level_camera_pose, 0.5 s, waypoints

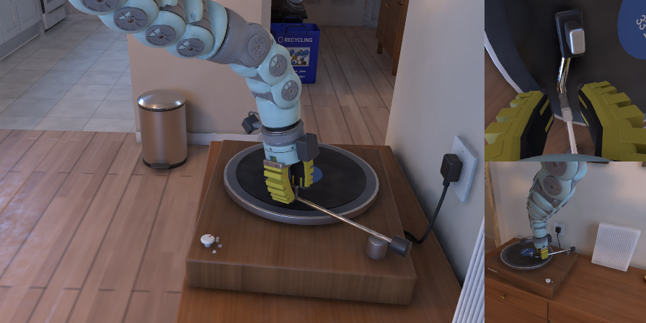R 93 454 733, 20 98 -1, 65 -13 75, 24. Camera 1345, 1 48 88, 100 -1 0
R523613433520598499565487575024

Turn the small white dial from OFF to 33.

R522608432519598499565488575040
